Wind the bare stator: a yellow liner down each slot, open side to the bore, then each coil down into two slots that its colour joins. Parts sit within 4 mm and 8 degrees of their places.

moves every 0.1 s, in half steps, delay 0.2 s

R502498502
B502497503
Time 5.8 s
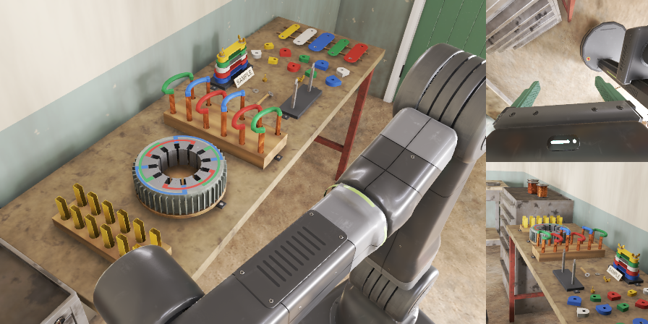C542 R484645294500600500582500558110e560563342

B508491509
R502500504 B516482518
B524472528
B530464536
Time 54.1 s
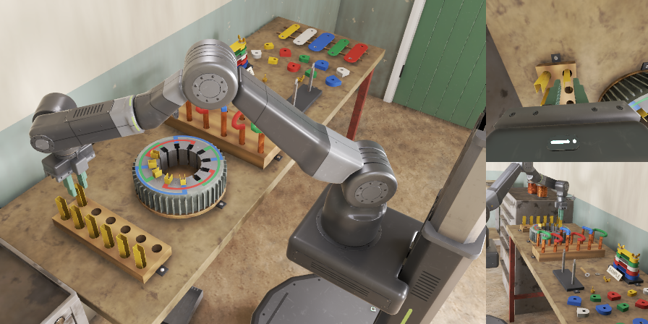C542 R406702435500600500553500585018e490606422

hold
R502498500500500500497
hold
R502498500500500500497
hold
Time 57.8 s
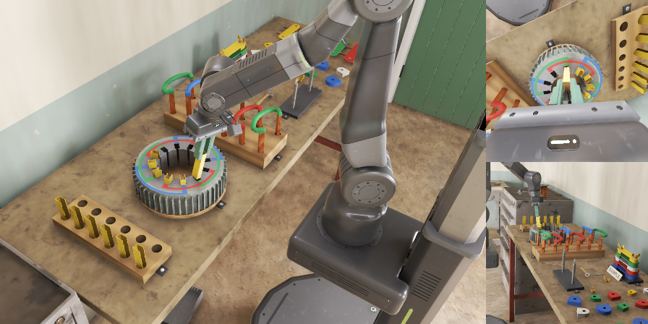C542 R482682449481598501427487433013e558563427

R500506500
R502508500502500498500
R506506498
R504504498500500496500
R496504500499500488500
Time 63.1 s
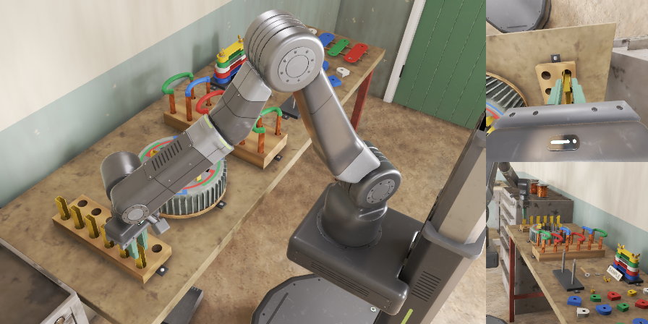C542 R451702390500600500447500415018e519581401

hold
hold
R502498500498500500497
hold
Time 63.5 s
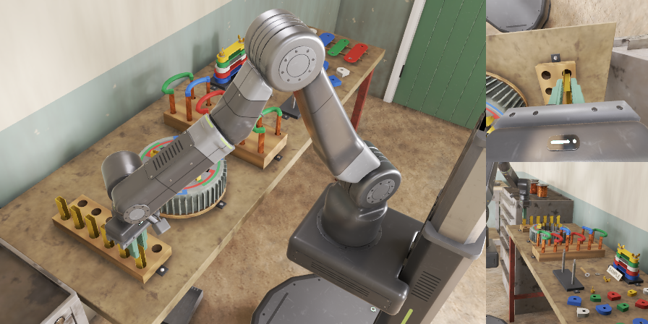C542 R451702390500600500447500415015e520581401

R502498502500500500497
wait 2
R502492500
R500480500
R502456500500502500500
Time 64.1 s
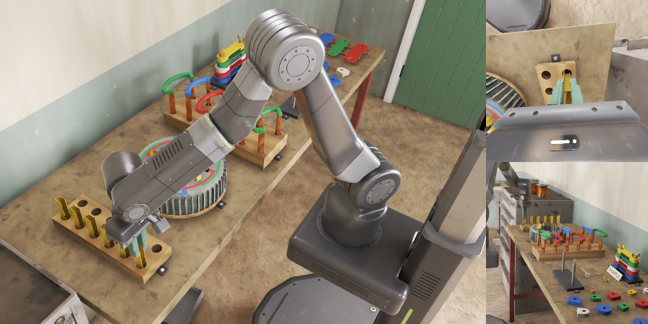C542 R451702390500600500447500415013e520581401

R504430502
R507412511500512500500
R514406525500528498500
R525416544500550496500
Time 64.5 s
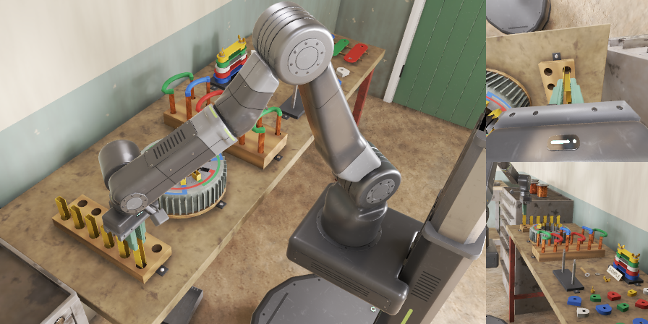C542 R451691390500600500445500416013e526576404

R536436563498574494500
R543462575498590494500
R545484581498598494500
R547496581496600494500
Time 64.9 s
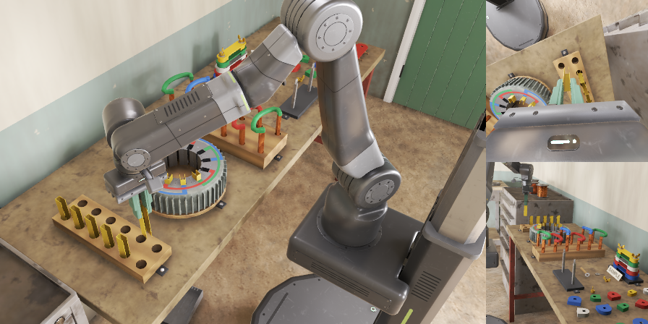C542 R457675401503600499415502448013e537570412

R546500583494602494500
R546500583494602496500
R546498583494600498500
R545498581494600498500
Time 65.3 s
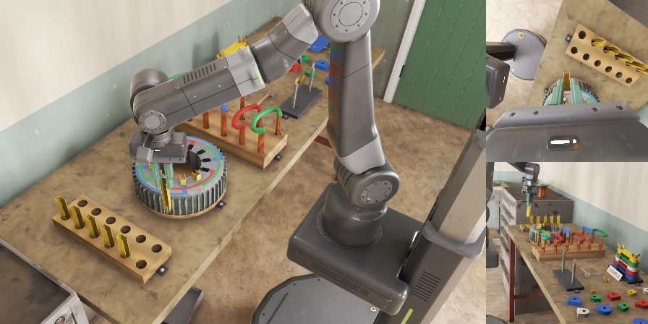C542 R467674419504600492402505520013e544566420

R542498583494602498500
R542500583494602500500
R542498585494600502500
R541500581496598504500
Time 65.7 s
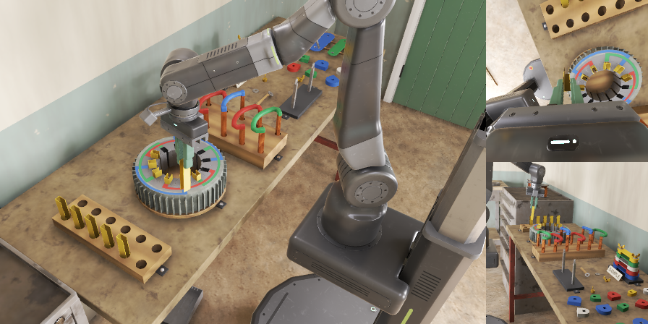C542 R476674437497599487443509582013e554564426

R537506577498592504500
R532516564498576504500
R523530548498554502500
R514534527500532502500
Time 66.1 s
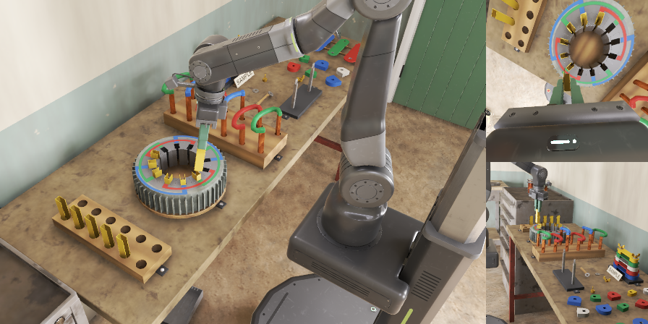C542 R484675454485598489510512599013e561562429

R505528510
R502516502
R502508500500500500500
hold
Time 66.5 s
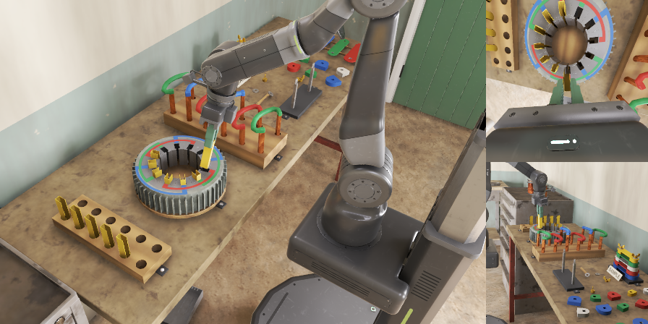C542 R486681459482598492529513595013e558563430

hold
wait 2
R498498500
hold
R500500498
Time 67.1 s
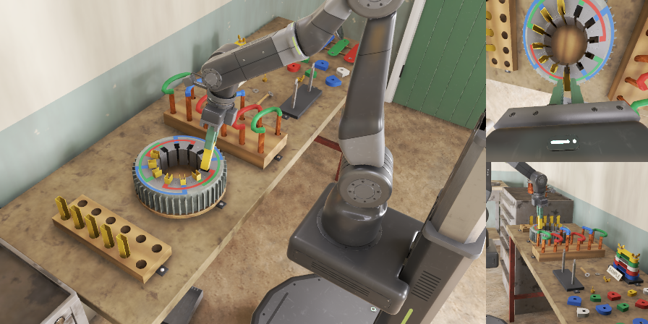C542 R486682459482598492529513595013e558563430

hold
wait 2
R502500500500500498500
R502500502
R500504502
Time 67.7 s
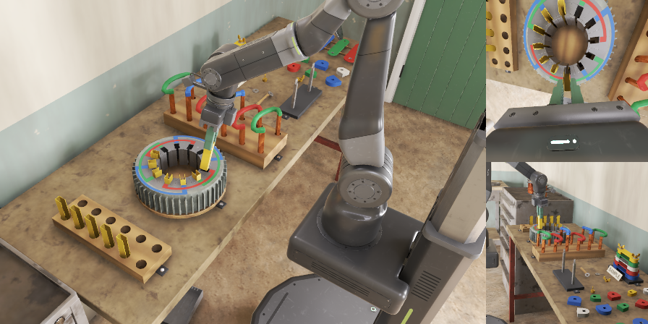C542 R486682459482598492529513595013e558563430

R502508500
R504506500
R506502500500500498500
R500504500505498492500
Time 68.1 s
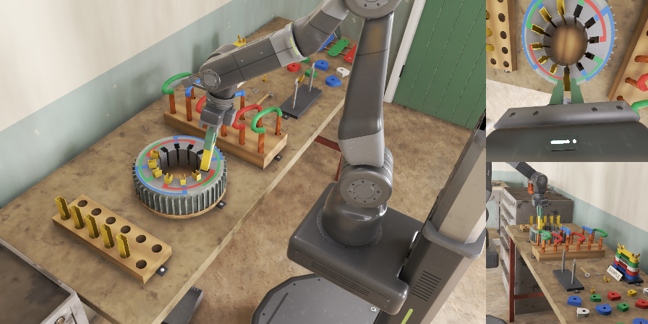C542 R486683459483598492530513595013e557563431

R494506498507498486500
R494506498
R498502498502500496500
hold
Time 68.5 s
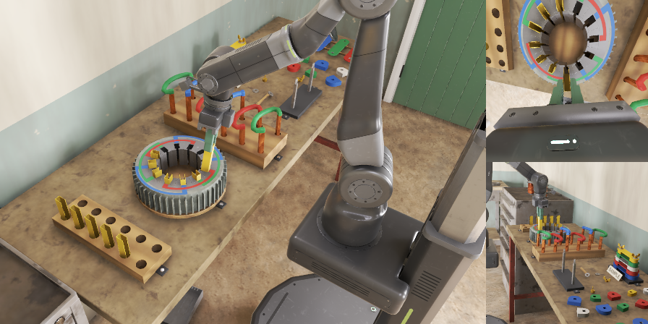C542 R486684459489599495529508595013e553564431

hold
R494510498505500490500
R488524495507500482500
R488544493507500484500
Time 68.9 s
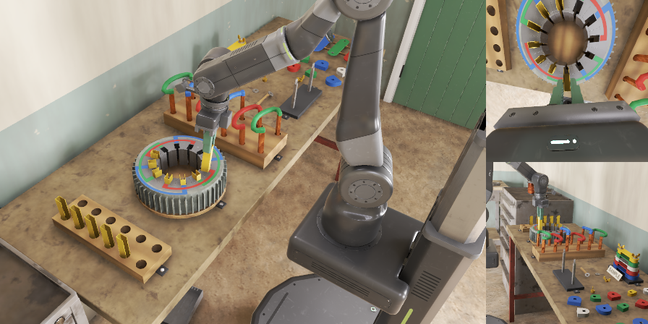C542 R486684458491599496529507595013e551564431

R494556496505500492500
R498556498
R502546500
R502530500500500500500
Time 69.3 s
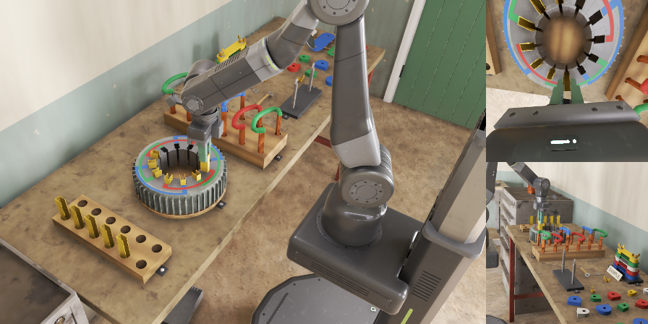C542 R483694457500600500530500595013e539568431

R502516500500500500511
R502506500
hold
hold
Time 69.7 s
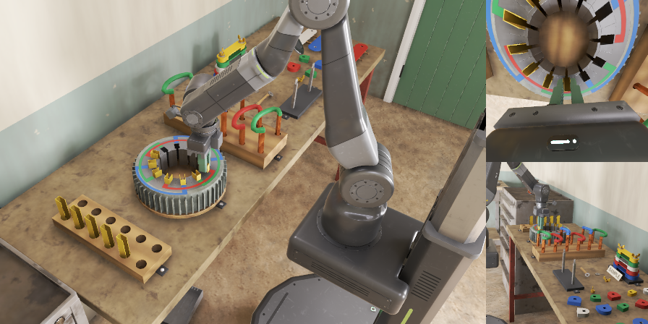C542 R483700457501600500530500596013e535570432

hold
hold
hold
R502486500
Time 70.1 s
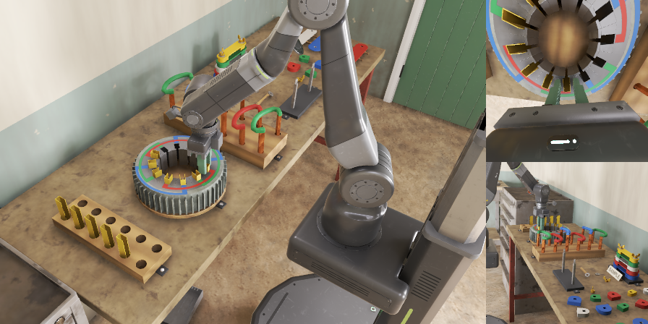C542 R483700458501600500530500595024e535570432

R500472498
R498460496
R495456490
R482470473500504500500
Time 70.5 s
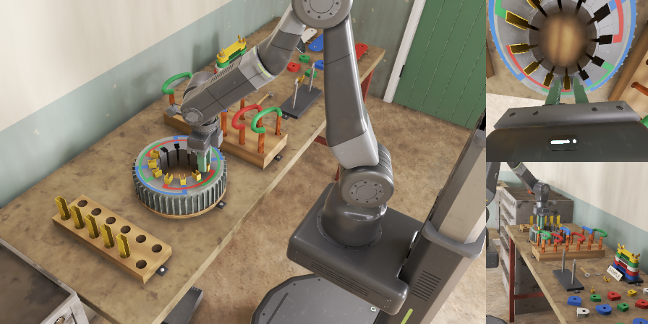C542 R483697457500600500530500596024e539568431

R467488452500506500500
R451498428500508500500
R440498414500512500500
R434498405498512500500
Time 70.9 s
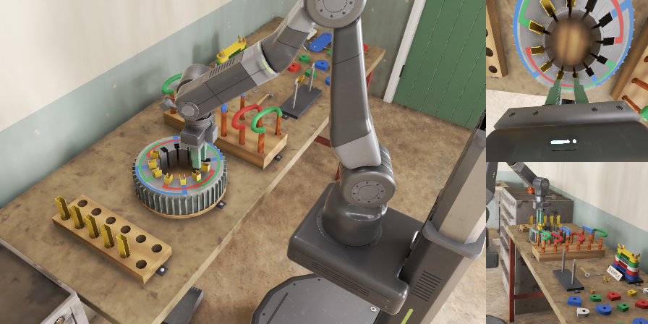C542 R478692450501600500532500595024e539568427

R434500403498512500500
R432500403500512502500
R432500403500512502500
R432498403498512502500
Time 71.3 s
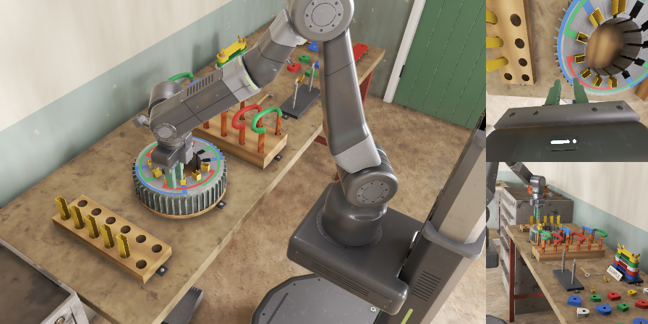C542 R463691429501600500541499591024e530572419

R434498405498512502500
R440498412498512502500
R447502422500510500500
R460510443500508500500
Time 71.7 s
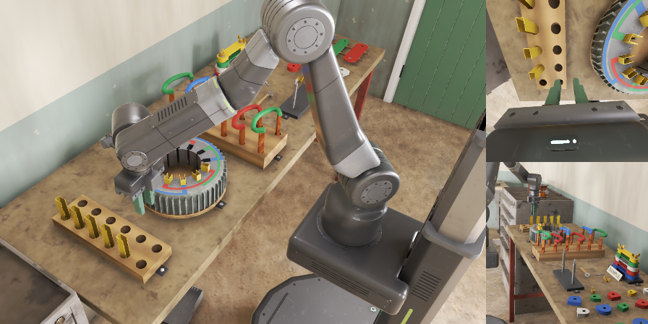C542 R449691408500600500549500587024e522578410

R475520462
R489534483498502502500
R498542496498500502494
R502536502
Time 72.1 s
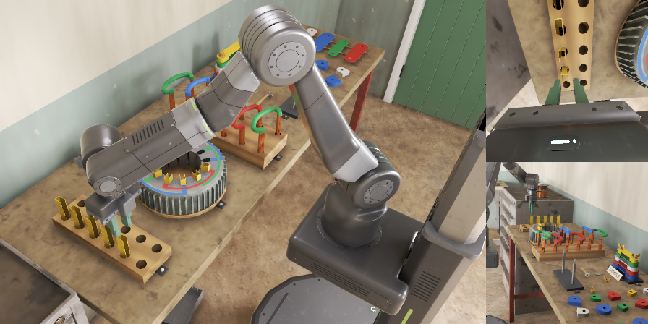C542 R440695397500600500553499585024e515583404

R502522502
R504510500
R504502500
hold
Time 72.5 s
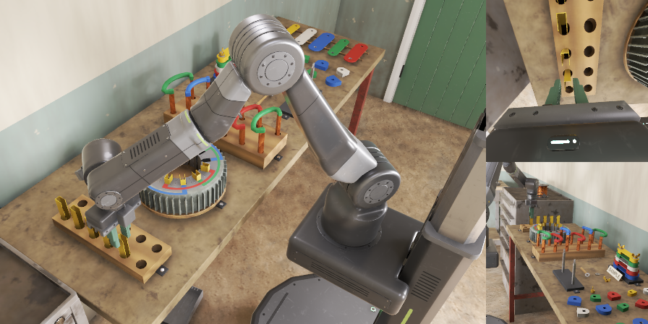C542 R440702397500600500553500585018e513585404

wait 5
R504498502
hold
hold
hold
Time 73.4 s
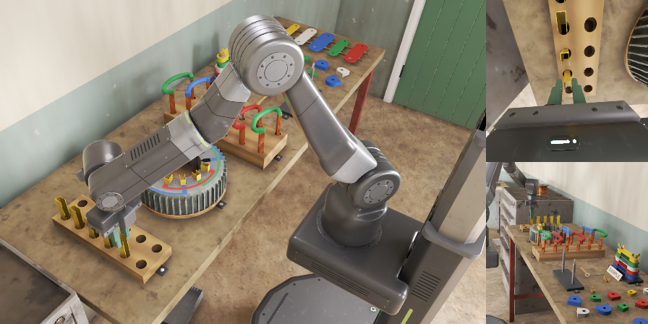C542 R441702397500600500553500585018e513585404

R502498500500500500497
hold
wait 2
R502498500500500500497
hold
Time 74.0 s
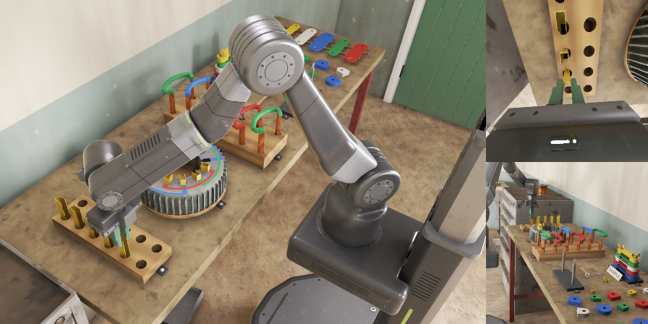C542 R441702397500600500553500585015e513585404

R502500500500500500497
hold
R502492502
R502478502
R504454502500502500500
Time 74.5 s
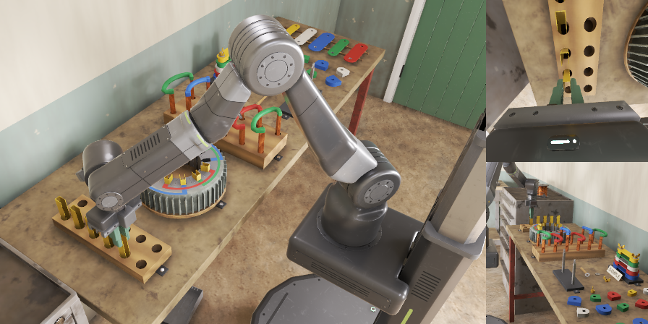C542 R441701397500600500553500585013e513585404

R504426502
R511406515500512500500
R524402534500530498500
R540416557500554496500
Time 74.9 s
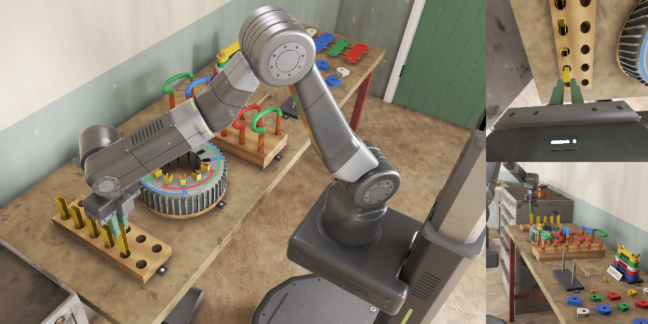C542 R441687398500600500557500582013e520580406

R555440580500574494500
R564466597499588492500
R567486603497594492500
R569498603496596494500
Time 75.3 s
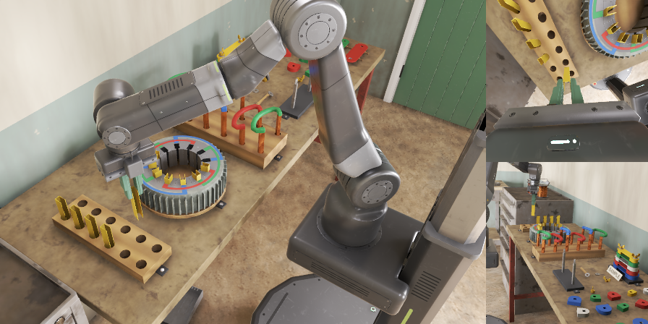C542 R452674414504600498590497544013e531572415

R567500603494598494500
R567498603494598496500
R567498605494598496500
R567498603492596497500
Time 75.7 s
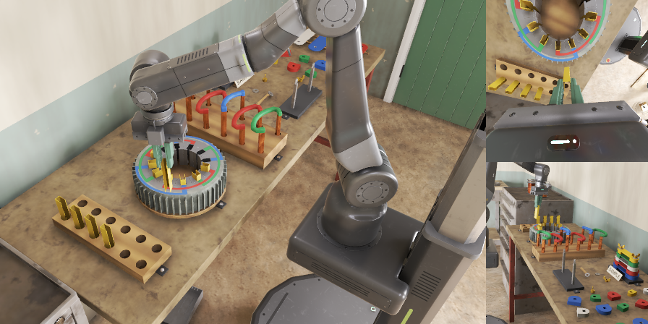C542 R466674436504599490596493473013e541567425

R563498603492596499500
R559500598494592500500
R554504590496584500500
R541516569496564502500
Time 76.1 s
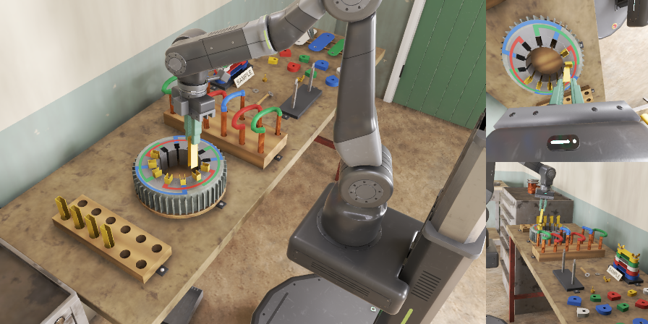C542 R479674458496599484554489417013e551565432

R527530544498542502500
R514536523500522500500
R505530508
R500516502
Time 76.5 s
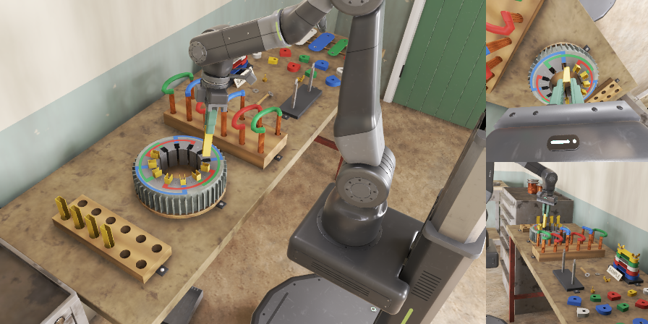C542 R486679469489598484522486403013e552565436

R500506498
hold
hold
hold
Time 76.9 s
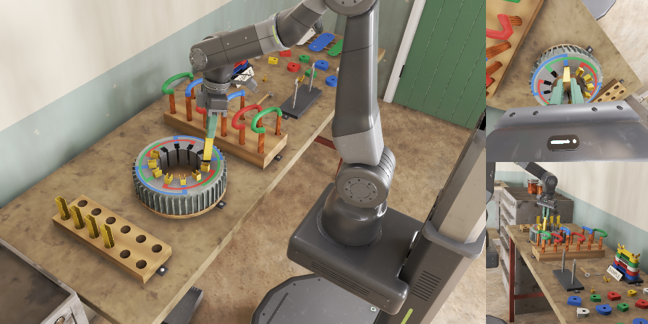C542 R486682469489598484522487403013e550565437

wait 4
R500506500
R500510500
R504508502502502500500
R506502502
R500502498506500496500
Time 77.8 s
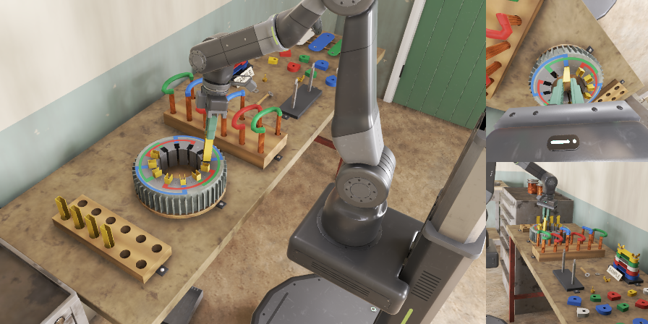C542 R486683470489598484522487403013e550565437

R496504494513498491500
R496504494511498493500
hold
hold
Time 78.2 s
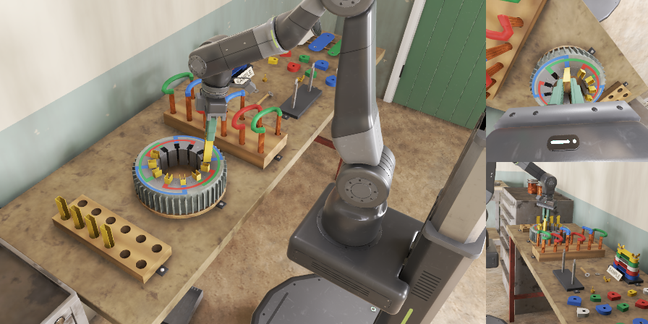C542 R485684469493599490522492403013e548565436

R496510494508500495500
R491524487517500489500
R493544487515500489500
R497556492508500495500
